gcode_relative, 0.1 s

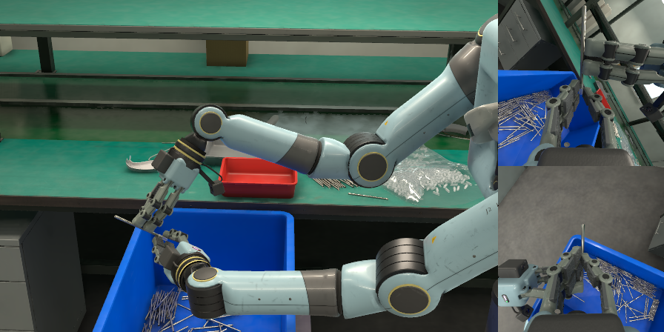R 714 -59 190, 53 39 -76, 49 -87 -11, 0. L 673 -70 149, 46 -88 -12, -49 -37 79, 5. Camera 457 991 822, 5 -90 -43, -100 -5 0

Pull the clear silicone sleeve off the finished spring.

T1 G91 G1 X0.4 Y-0.1 Z0.8
T2 G91 G1 X0.0 Y0.0 Z0.0 A0.0 B0.0 C0.0 S0.0
